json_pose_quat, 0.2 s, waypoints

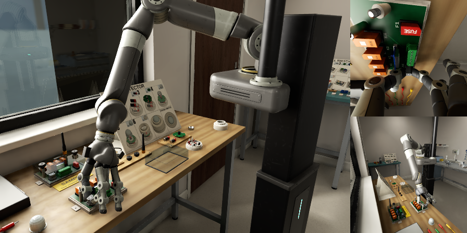R 237 594 43, -17 41 -90, -97 -24 8, 7, tips 0 -16 174, 30 95 176, 0 15 177, -30 94 177. Base. Camera -462 858 550, 71 -62 -32, -66 -75 1
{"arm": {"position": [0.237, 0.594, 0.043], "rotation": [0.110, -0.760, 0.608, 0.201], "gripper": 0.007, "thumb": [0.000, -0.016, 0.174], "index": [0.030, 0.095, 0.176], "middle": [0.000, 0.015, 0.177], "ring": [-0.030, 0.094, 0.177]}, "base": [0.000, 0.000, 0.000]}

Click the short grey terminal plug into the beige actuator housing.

{"arm": {"position": [0.237, 0.591, 0.043], "gripper": 0.000, "thumb": [0.000, 0.014, 0.158], "index": [0.030, 0.094, 0.176], "middle": [0.000, -0.034, 0.145]}}
